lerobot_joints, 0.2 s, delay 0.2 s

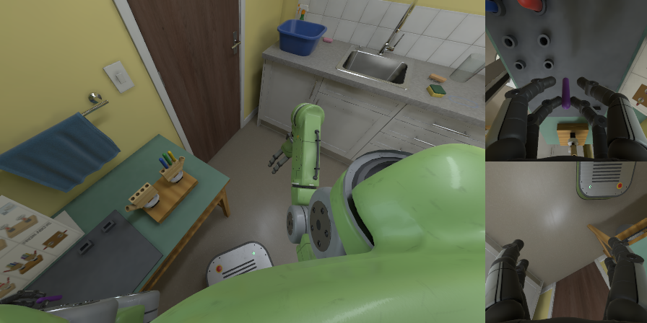R joints 26 -40 93 66 105 165 -11, 381 -341 219, 0 0 -100, 0 100 0, 126, tips 18 -74 147, 18 74 147, -18 74 147, -18 -74 147. L joints 76 4 65 31 137 140 -96, 233 619 132, 13 -21 -97, 85 52 0, 32, tips 19 24 147, 18 -24 147, -18 -13 147, -18 13 147. Torso joints 733. Base. Camera 97 -23 807, 51 -20 -84, -36 -93 0
{"right_j1.pos": 25.7, "right_j2.pos": -40.2, "right_j3.pos": 92.8, "right_j4.pos": 65.6, "right_j5.pos": 104.7, "right_j6.pos": 165.0, "right_j7.pos": -10.9, "right_grip.pos": 100, "right_thumb_x.pos": 18.4, "right_thumb_y.pos": -73.9, "right_thumb_z.pos": 146.7, "right_index_x.pos": 18.4, "right_index_y.pos": 73.7, "right_index_z.pos": 146.7, "right_middle_x.pos": -18.4, "right_middle_y.pos": 73.7, "right_middle_z.pos": 146.7, "right_ring_x.pos": -18.4, "right_ring_y.pos": -73.7, "right_ring_z.pos": 146.7, "left_j1.pos": 75.9, "left_j2.pos": 3.8, "left_j3.pos": 64.7, "left_j4.pos": 30.8, "left_j5.pos": 136.8, "left_j6.pos": 140.1, "left_j7.pos": -95.8, "left_grip.pos": 25, "left_thumb_x.pos": 18.6, "left_thumb_y.pos": 23.9, "left_thumb_z.pos": 146.6, "left_index_x.pos": 18.4, "left_index_y.pos": -23.7, "left_index_z.pos": 146.8, "left_middle_x.pos": -18.4, "left_middle_y.pos": -12.7, "left_middle_z.pos": 147.2, "left_ring_x.pos": -18.4, "left_ring_y.pos": 13.1, "left_ring_z.pos": 147.4, "t1.pos": 733.0, "forward.pos": 0.0, "left.pos": 0.0, "turn_left.pos": 0.0}

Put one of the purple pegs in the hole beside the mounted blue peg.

{"right_j1.pos": 25.7, "right_j2.pos": -40.1, "right_j3.pos": 92.9, "right_j4.pos": 65.5, "right_j5.pos": 104.7, "right_j6.pos": 165.0, "right_j7.pos": -11.0, "right_grip.pos": 100, "right_thumb_x.pos": 18.4, "right_thumb_y.pos": -73.8, "right_thumb_z.pos": 146.7, "right_index_x.pos": 18.4, "right_index_y.pos": 73.6, "right_index_z.pos": 146.7, "right_middle_x.pos": -18.4, "right_middle_y.pos": 73.6, "right_middle_z.pos": 146.7, "right_ring_x.pos": -18.4, "right_ring_y.pos": -73.6, "right_ring_z.pos": 146.7, "left_j1.pos": 64.1, "left_j2.pos": -1.2, "left_j3.pos": 69.9, "left_j4.pos": 35.7, "left_j5.pos": 134.9, "left_j6.pos": 146.1, "left_j7.pos": -86.3, "left_grip.pos": 25, "left_thumb_x.pos": 18.6, "left_thumb_y.pos": 24.0, "left_thumb_z.pos": 146.6, "left_index_x.pos": 18.4, "left_index_y.pos": -24.0, "left_index_z.pos": 146.9, "left_middle_x.pos": -18.4, "left_middle_y.pos": -1.6, "left_middle_z.pos": 142.6, "left_ring_x.pos": -18.4, "left_ring_y.pos": 0.5, "left_ring_z.pos": 142.5, "t1.pos": 733.0, "forward.pos": 0.0, "left.pos": 0.0, "turn_left.pos": 0.0}
